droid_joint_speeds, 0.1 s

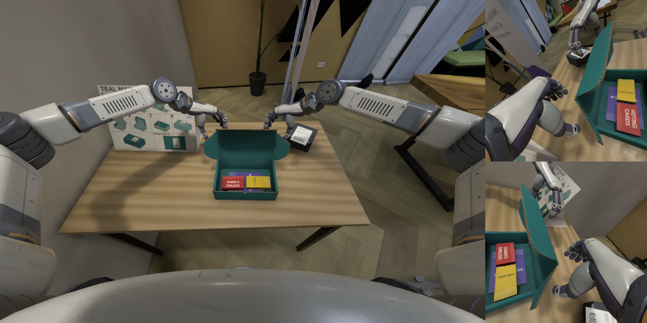R joints 88 46 -94 88 113 -46 -15, 601 -127 976, -14 23 -96, 64 76 8, 70, tips 15 4 124, 21 89 126, 3 89 125, -13 89 122, -28 92 108. L joints 87 43 -93 85 113 -46 -15, 605 105 975, -15 -22 -96, -62 78 -8, 71, tips 16 -4 124, 21 -89 125, 4 -89 125, -13 -89 122, -27 -88 109. Torso joints 694. Base. Head 0 52. Camera 126 0 1399, 62 0 -79, 0 -100 0

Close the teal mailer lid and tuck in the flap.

[-0.02, -0.01, 0.02, -0.04, 0.03, -0.02, -0.05, 0.28, 0.000, 0.000, 0.000, 0.000, 0.000, 0.000, 0.000, 0.000, 0.000, 0.000, 0.000, 0.000, 0.000, 0.000, 0.000, 0.00, -0.02, 0.00, -0.02, 0.00, 0.00, 0.00, 0.26, 0.000, 0.000, 0.000, 0.000, 0.000, 0.000, 0.000, 0.000, 0.000, 0.000, 0.000, 0.000, 0.000, 0.000, 0.000, 0.000, 0.000, 0.000, 0.00, 0.00, 0.00]
